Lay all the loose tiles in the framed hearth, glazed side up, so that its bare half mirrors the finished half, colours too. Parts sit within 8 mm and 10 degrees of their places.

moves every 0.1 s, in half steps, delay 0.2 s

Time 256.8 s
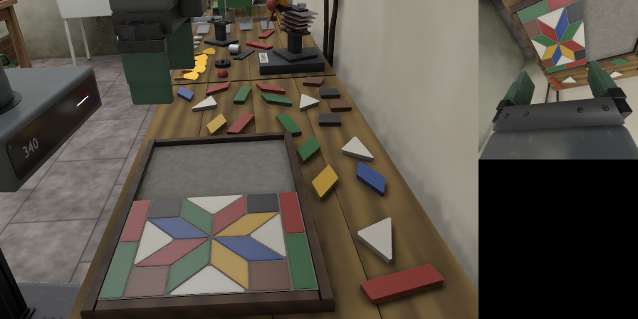C530 R480532357501600500510500600094e416434385

hold
R500504500
R500514500e500514500
R500528500e500530500
R500542500e500542500
R500552500e504546499
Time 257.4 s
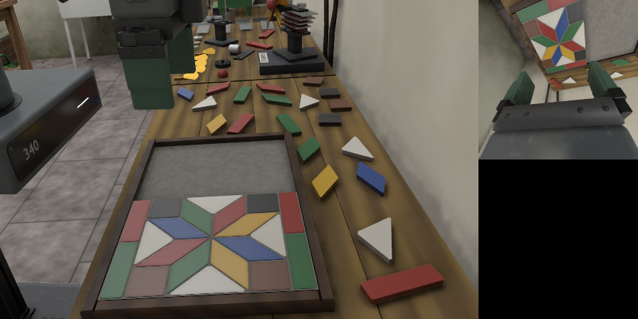C530 R480534357501600500510500600094e417435385

R500554500e505546498
R500548500e503544499
R500542500e500542500
R500540500e500542500
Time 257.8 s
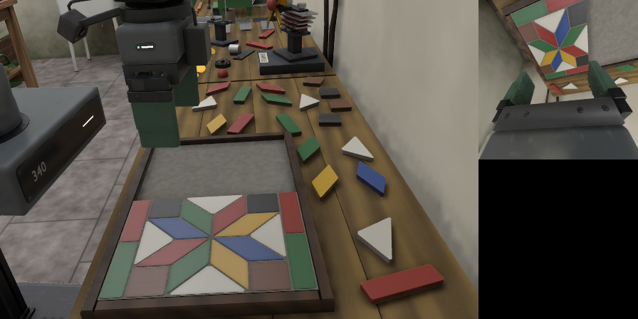C530 R480546357501600500510500600094e417446385

R500540500e500542500
R500540500e497542501
R500540500e497542501
R500542500e500544500
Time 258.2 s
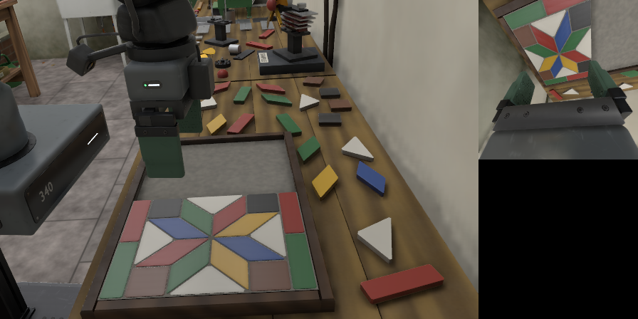C530 R480553357501600500510500600094e417453385

R500544500e500544500
R500540500e497544501
R500526500e492538504
R500512500
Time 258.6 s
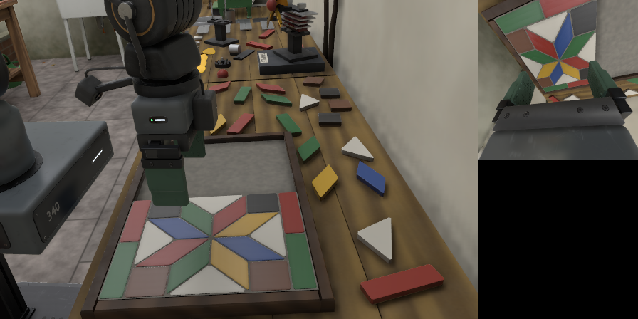C530 R480563357501600500510500600094e417464385

R500502500
hold
hold
hold
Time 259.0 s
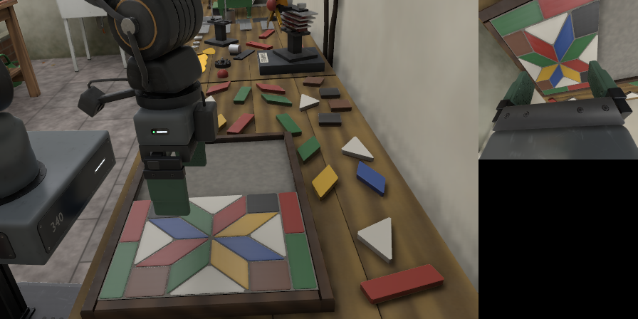C530 R480564357501600500510500600094e416467386

R516504495501496498500
R536508489501492498460
R558512480501488496460
R572514474502488494460
R584516470500486494500
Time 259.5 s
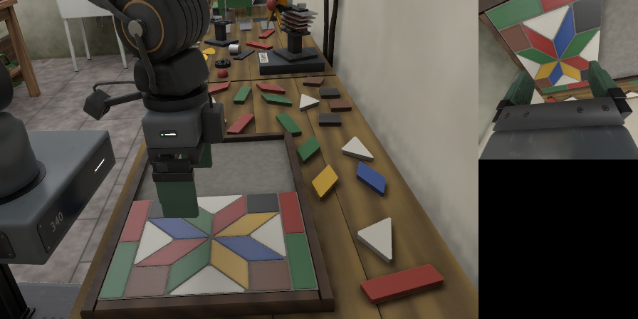C530 R484565356501600500507500600094e419468384

R593518470500486494460
R595518469500486494463
R593518469500486494500
R596520467500486494500
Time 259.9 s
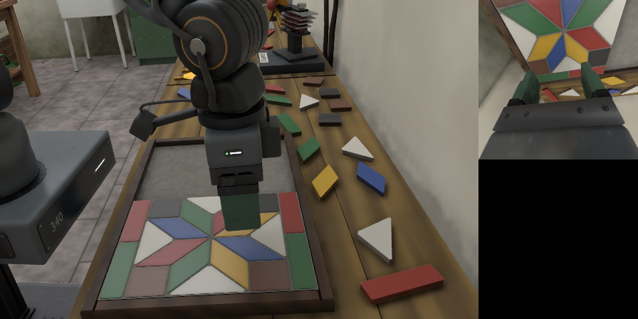C530 R501568351505600501497499600067e432475379

R596520467500486494500
R596520467500486494500
R593518469500486494500
R586520470500488494500
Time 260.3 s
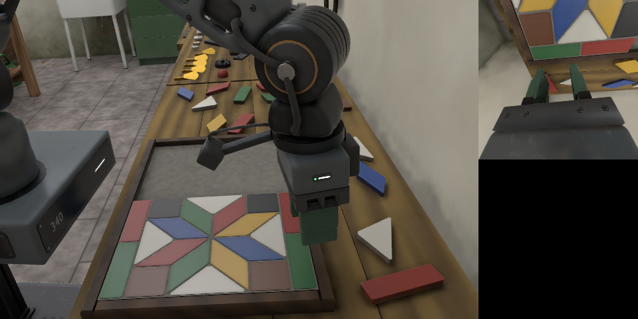C530 R520572344508600503487499599039e446486373

R577522473500488494500
R558520480499488496500
R541516485499490496500
R523510493
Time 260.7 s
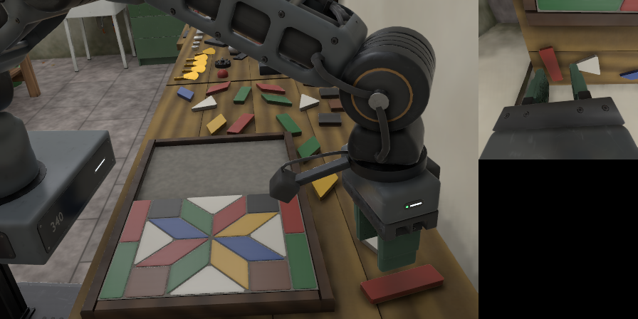C530 R538576339512599504478499598039e458503368

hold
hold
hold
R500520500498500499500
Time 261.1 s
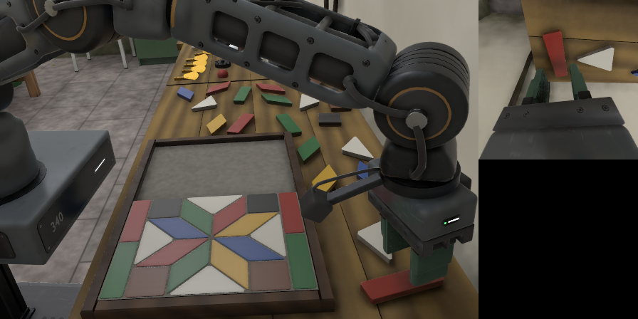C530 R544578337513599504473499596039e461511367

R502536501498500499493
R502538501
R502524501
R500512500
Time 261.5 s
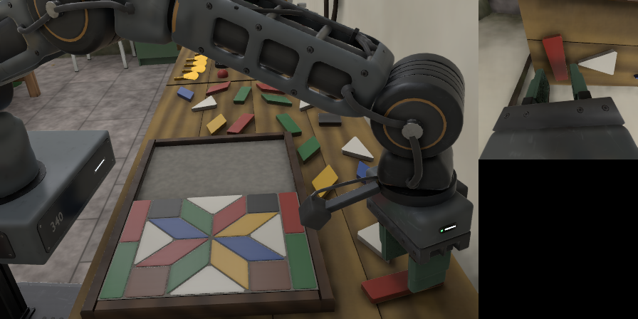C530 R544582337513599503473500596039e462512367

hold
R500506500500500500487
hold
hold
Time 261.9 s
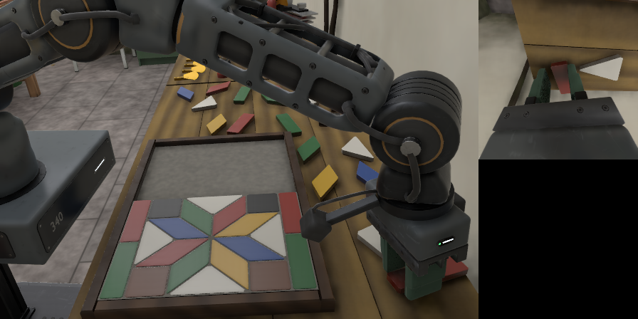C530 R545585337514599503474500596028e462513366

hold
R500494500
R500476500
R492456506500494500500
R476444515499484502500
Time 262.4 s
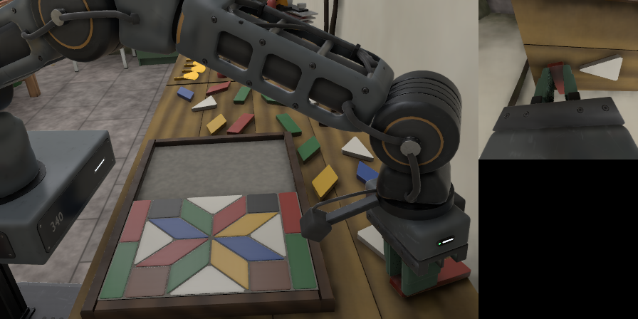C530 R544585337513599503473500596019e462513366

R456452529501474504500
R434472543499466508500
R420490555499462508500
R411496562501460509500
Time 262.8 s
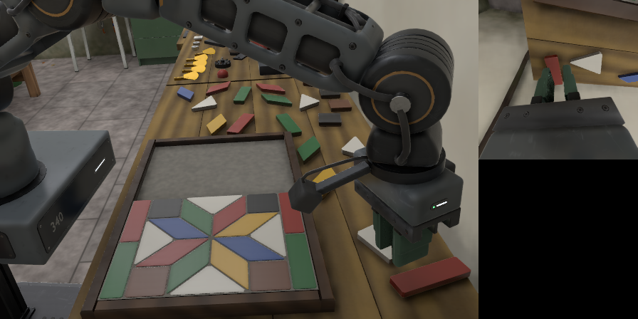C530 R538574341511599505461500592019e456499370

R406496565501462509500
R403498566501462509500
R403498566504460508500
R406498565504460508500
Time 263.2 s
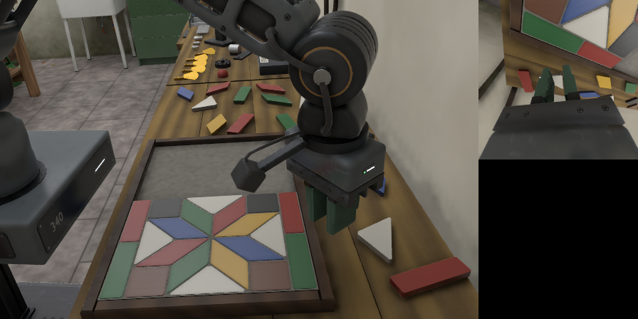C530 R522574352505600506440498580019e448487375

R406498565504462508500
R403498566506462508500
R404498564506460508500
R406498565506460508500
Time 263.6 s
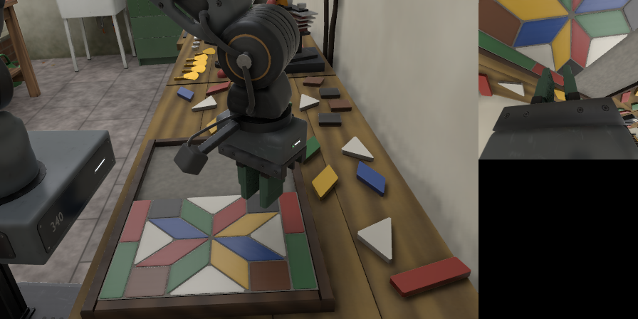C530 R499573367497600509418493557019e433474383

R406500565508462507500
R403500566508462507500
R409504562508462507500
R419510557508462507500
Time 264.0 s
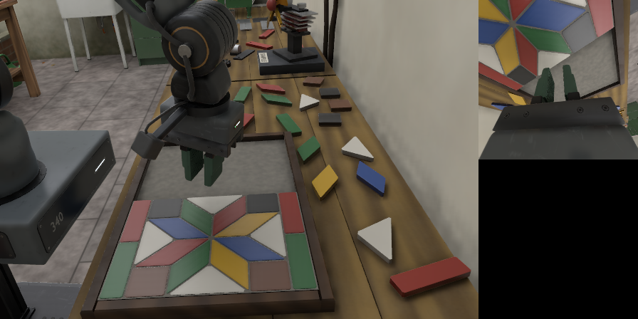C530 R482573379491599511407487535019e424469388

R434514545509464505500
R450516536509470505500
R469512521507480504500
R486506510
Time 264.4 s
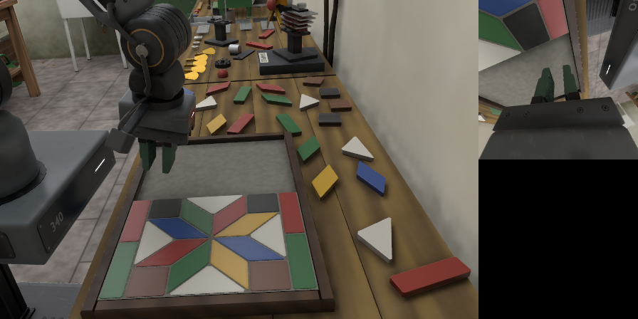C530 R464575390484598512402483508019e414466392

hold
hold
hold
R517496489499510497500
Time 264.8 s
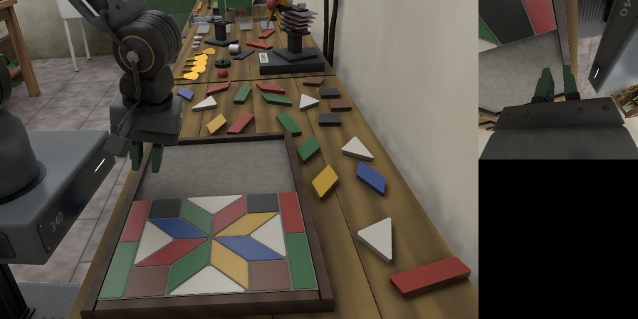C530 R460577393481597513402481499019e414466393

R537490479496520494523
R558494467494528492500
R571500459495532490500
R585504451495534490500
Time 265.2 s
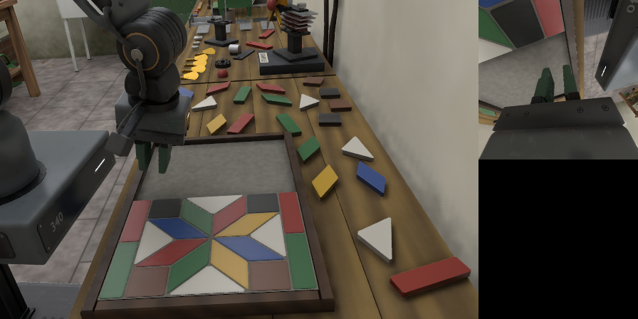C530 R467575389486598513402484511019e416466392

R592502447495534490500
R595502444498534489500
R595502444498534489500
R595502444498534489500
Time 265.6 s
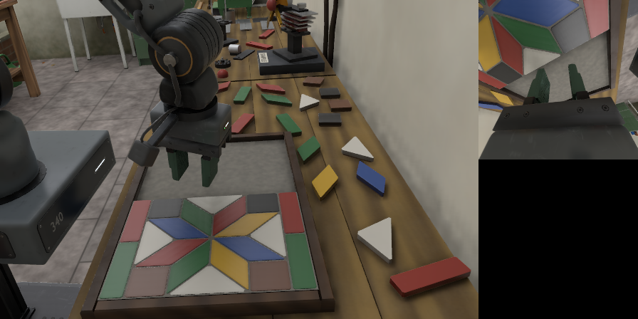C530 R483576380494599513406490532040e424469388

R595502446499534489500
R593500445500534487500
R595500446500534487500
R595500444502534488500
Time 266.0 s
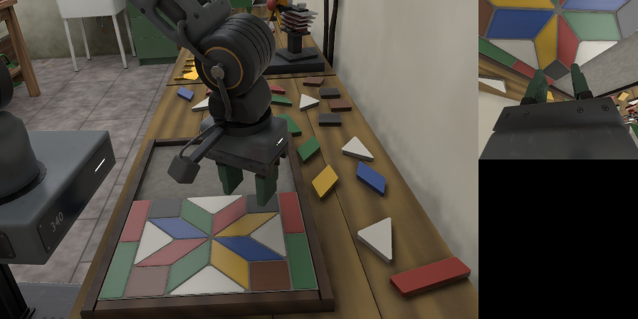C530 R503576369505599513416497555042e435475383

R595500444504534489500
R595498446504534489500
R597498446504534489500
R595498446506534489500
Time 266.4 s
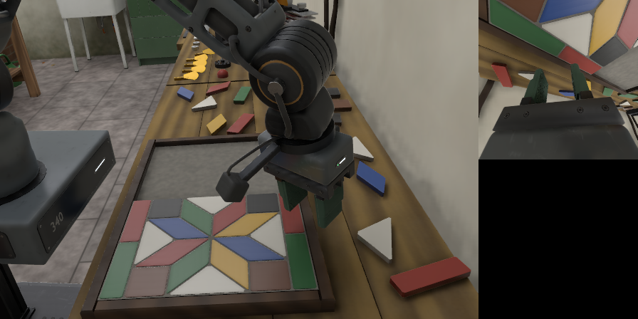C530 R525576356517598512434502575042e447487375

R593500445506534487500
R587506450506534487500
R576514456508532488500
R560518468508528490500
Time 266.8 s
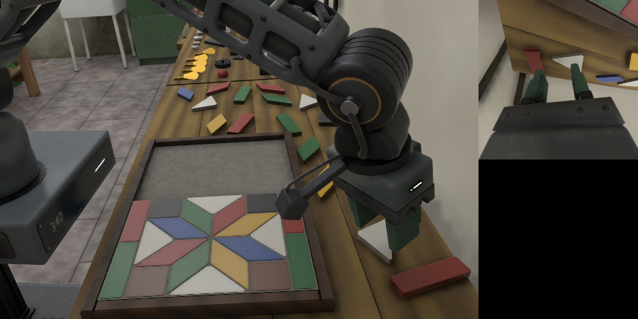C530 R544576345527596511455502589042e457501369

R544516477505522491500
R525510489504514493500
hold
R501500498
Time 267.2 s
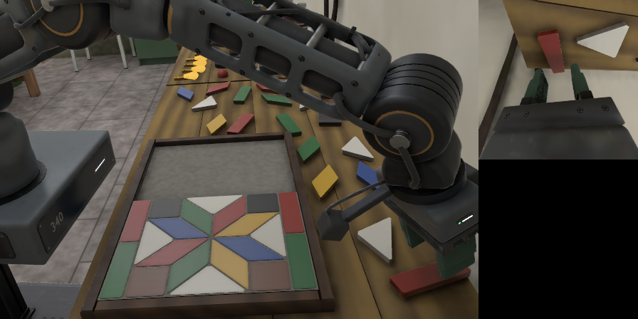C530 R553579340534593511469500595042e461510367

hold
R500502500
R501512503
R503522503498498499488
R504526501
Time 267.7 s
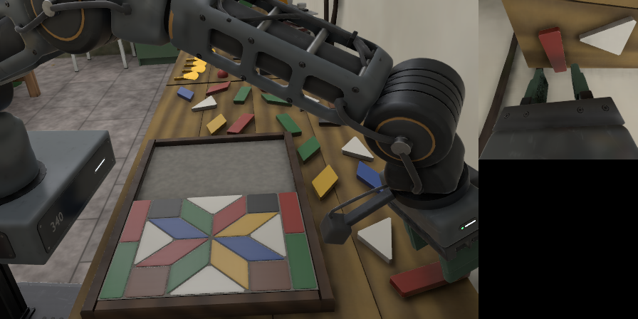C530 R554579340535593511470500595042e461511366

R502522501
R500512500
hold
R500500500
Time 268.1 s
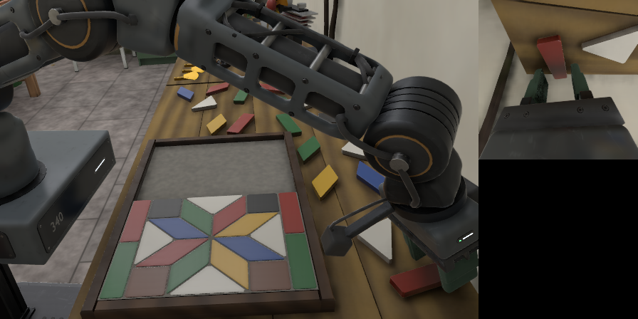C530 R554584340535593511469501595038e462514366

R500500500500500500489
hold
hold
hold
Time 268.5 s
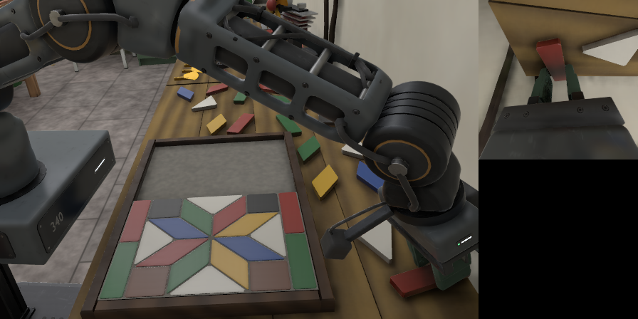C530 R554584340535593511469501595025e462514366

R500496500500500500493
R500480500500500500504
R497462501499498502500
R484446509499492504500
R468444519498482506500
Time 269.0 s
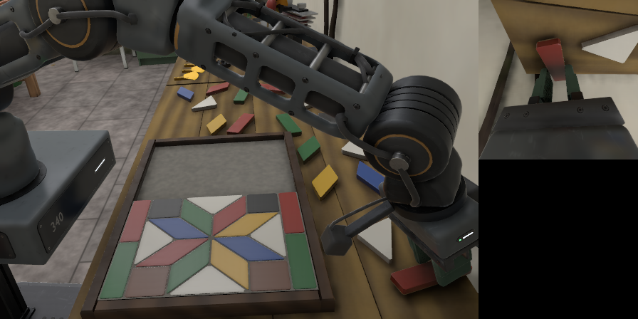C530 R554582340535593511469501595025e462513366

R445462532499474508500
R428484543499470510500
R414496553498466512500
R407496555498466512500
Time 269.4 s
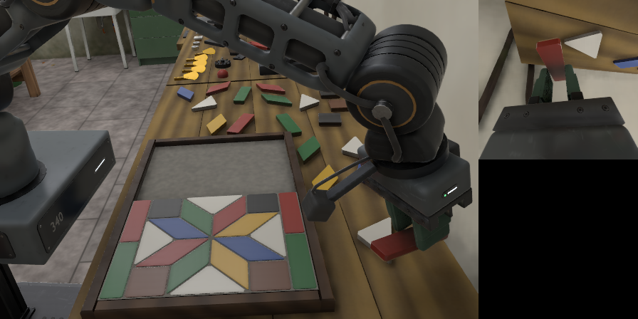C530 R544573346528595515454500589025e456499369

R405498556501466511500
R402496557501466509500
R404498558503466510500
R404498558503466510500
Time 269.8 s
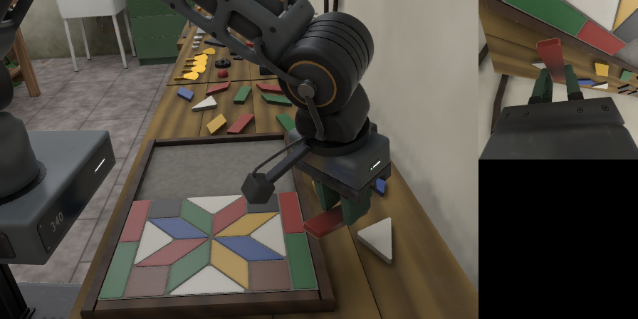C530 R527573356519596519436497577025e448488373

R405498556505466510500
R404498558505464510500
R405498556506464508500
R405500556506466506500
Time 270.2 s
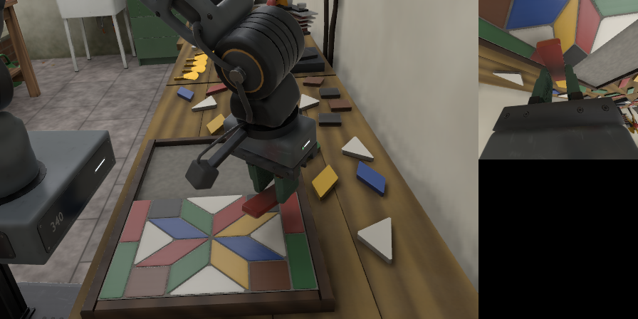C530 R507572367508597524420492559025e438478379

R405498556508466507500
R407500557508466507500
R404500558510466508500
R405502556511466506500
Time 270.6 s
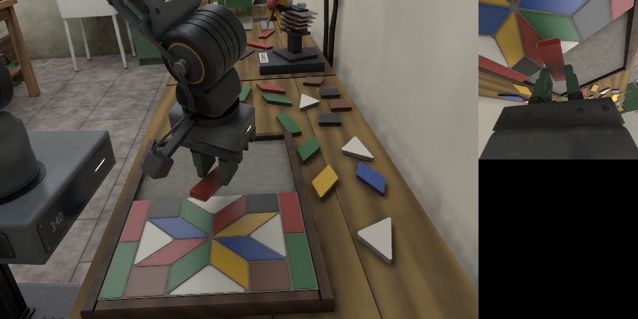C530 R487572379497596528408486537025e428471384

R415510551511466506500
R423518545511468506500
R442520535511474504500
R458518524509478503500
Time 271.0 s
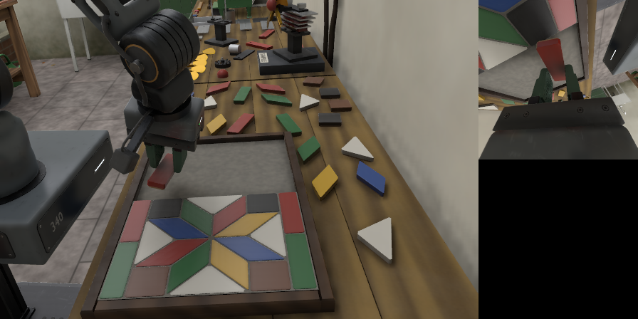C530 R468574390486593533403481513025e419467388

R478512514506488502500
R492504504502496501500
hold
hold
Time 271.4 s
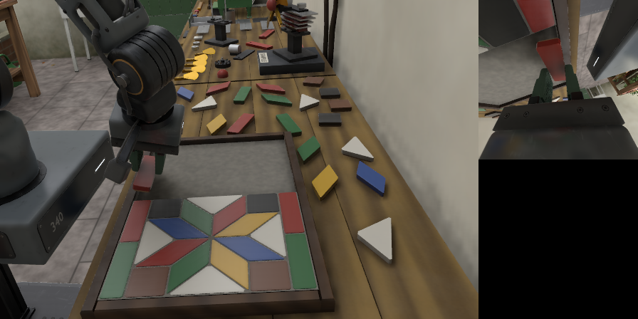C530 R460577394480591535402478499025e418467389

hold
R500504500
R500508500501500503500
R500512500
R502512501
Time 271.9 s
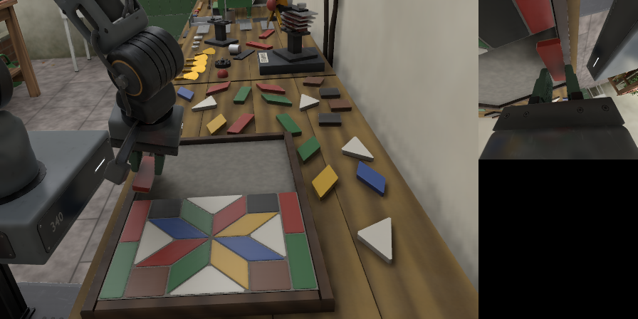C530 R460578394479591536402478499025e419467389

R500512500
R500510500
R498510499
R498510499
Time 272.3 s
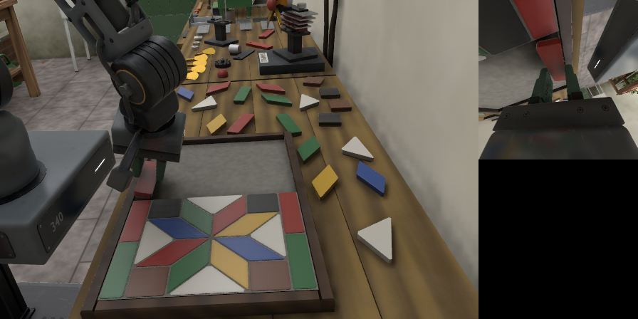C530 R460580394479591536403477499025e421468388

R497508497499500502510
R499504497499500502504
hold
R500500500
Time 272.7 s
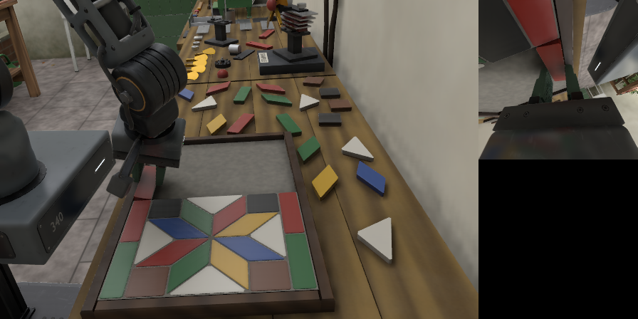C530 R460582394478591536403477499025e423469388

hold
hold
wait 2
R500486500
R501470503501500498513
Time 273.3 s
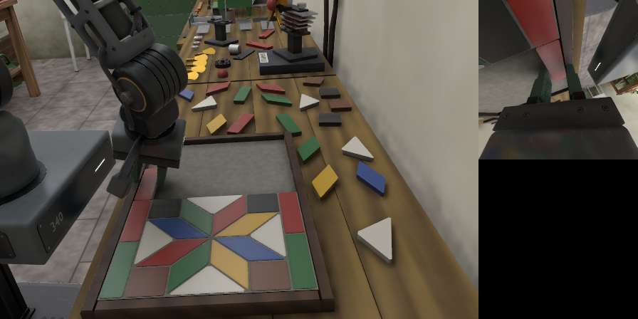C530 R460582394478591536403477499029e423469388

R507460517497500497500
R515464537492502497500
R527478562491504497500
R533494581489504496500
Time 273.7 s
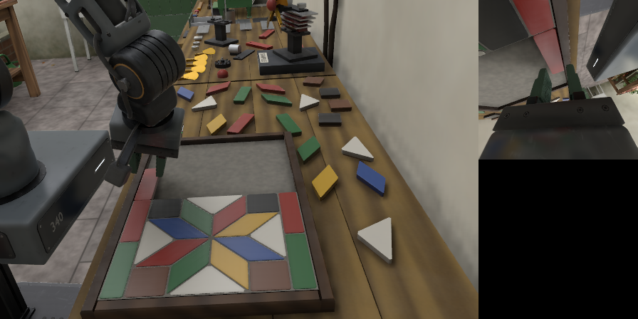C530 R460577395479591535403478499032e418467390

R539502596489504496500
R543504603489506494500
R545504609489506494500
R543504608489506494500
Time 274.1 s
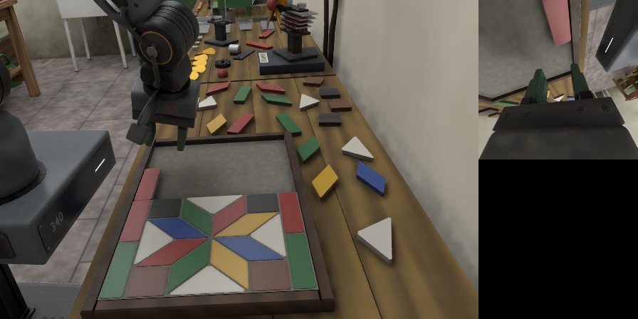C530 R467574411482594528402480504042e417467395

R544504606489506494500
R544504606490506492500
R545504609488506492500
R545504609490506492500
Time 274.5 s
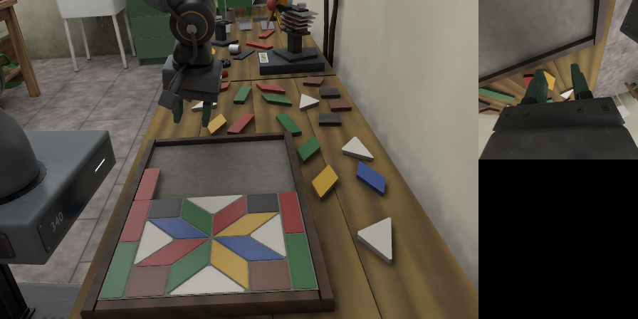C530 R476575436487597520402485510042e425470407

R546506607489506494500
R546506607489506494500
R544506606490506492500
R542506605490504492500
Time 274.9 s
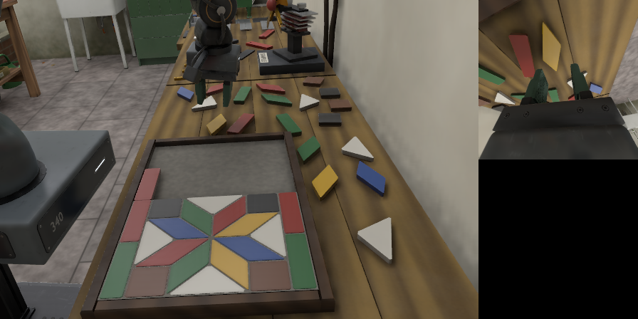C530 R484576456492599513402490514042e431475416

R541512596490504492500
R537518584490506492500
R529520565492506493500
R520518545493504496500
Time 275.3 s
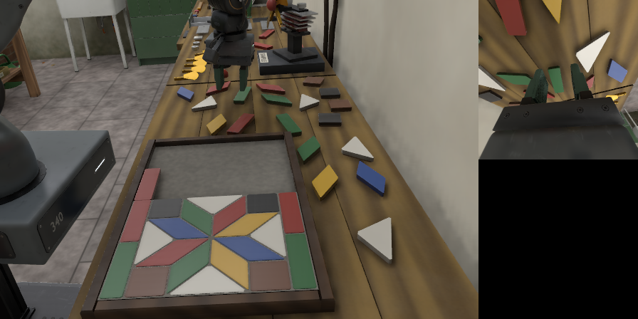C530 R493578480498600504402497519042e439488432

R511512525
hold
hold
hold
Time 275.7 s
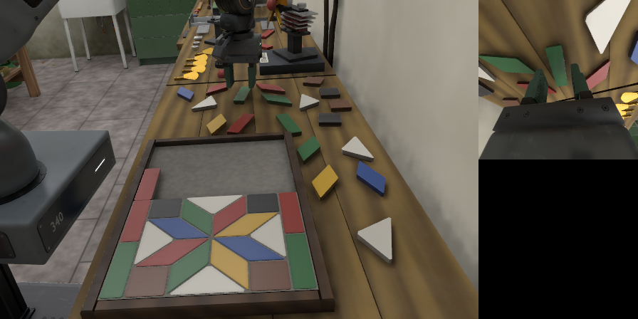C530 R497581488500600500402500521042e441494437

R503512503
R504522506500500500488
R502528505
R499522502
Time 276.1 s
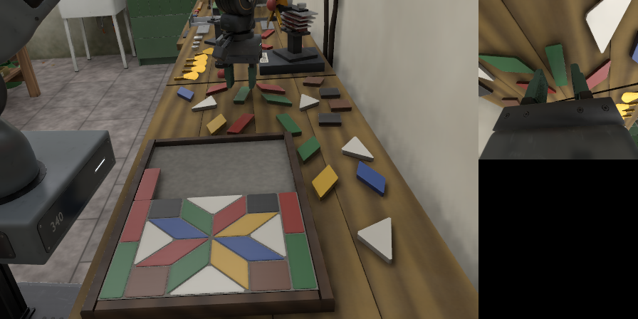C530 R497582489500600500402500521042e442495438

hold
R500504500
hold
R500500500500500500490
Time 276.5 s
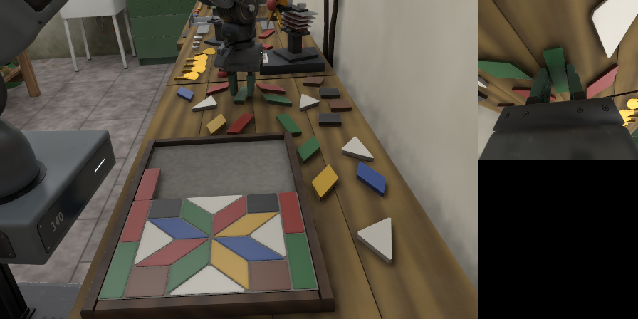C530 R497586489500600500402500521030e442496438

hold
hold
hold
R500490500500500500493
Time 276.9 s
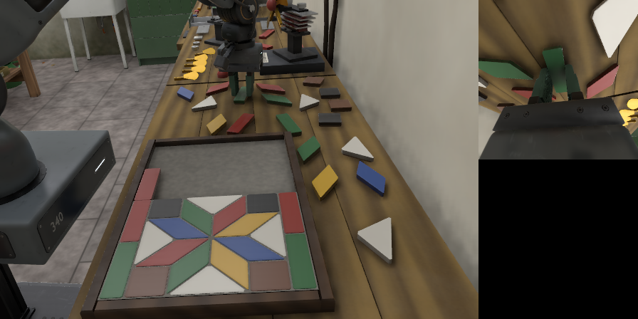C530 R497586489500600500402500521025e442497438

R500472500
R495456490
R491456482500498500500
hold
hold
